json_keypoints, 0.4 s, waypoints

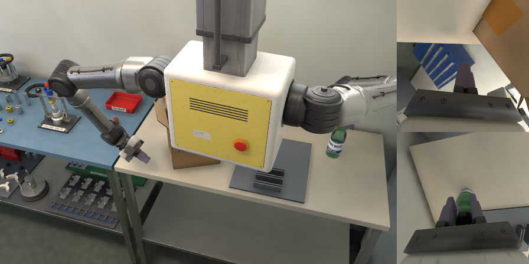R 519 -347 1044, 4 -32 -95, -99 -12 0, 29. L 128 390 940, -1 -85 -53, 57 -44 69, 0. Base. Camera -794 -253 2039, 69 30 -66, 38 -92 -3
{"right": {"points": [514.4, -308.4, 1157.2, 543.0, -344.2, 1043.7, 494.6, -349.8, 1043.7]}, "left": {"points": [129.0, 491.8, 1003.8, 133.8, 385.6, 947.1, 122.3, 394.4, 933.3]}, "base": [0.0, 0.0, 0.000]}

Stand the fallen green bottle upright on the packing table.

{"right": {"points": [513.0, -303.3, 1153.2, 538.8, -341.3, 1040.3, 496.3, -346.2, 1040.3]}, "left": {"points": [128.7, 491.8, 1003.9, 133.5, 385.6, 947.3, 121.9, 394.4, 933.4]}, "base": [0.0, 0.2, 0.000]}
